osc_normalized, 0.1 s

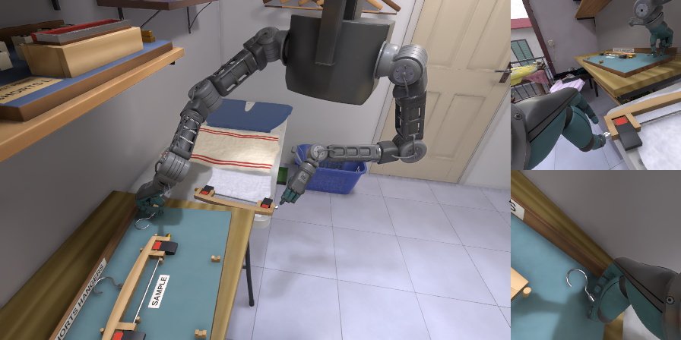R 641 -338 838, -12 -3 -99, 39 -92 -2, 17, tips 15 24 124, 15 68 125, 6 44 74, -10 41 66. L 294 -19 793, 22 -39 -90, -96 -27 -11, 13, tips 15 -27 125, 15 -67 126, 7 -43 74, -10 -40 66. Base. Camera 1095 288 1500, -73 -39 -56, -50 87 4

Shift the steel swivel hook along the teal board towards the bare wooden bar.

[0.000, 0.000, 0.000, 0.000, 0.000, -0.014, 0.63, 0.000, 0.000, 0.000, 0.000, 0.000, 0.000, 0.000, 0.000, 0.000, 0.000, 0.000, 0.000, 0.000, 0.000, 0.000, 0.000, 0.000, 0.000, 0.72, 0.000, 0.000, 0.000, 0.000, 0.000, 0.000, 0.000, 0.000, 0.000, 0.000, 0.000, 0.000, 0.000, 0.000, 0.000]
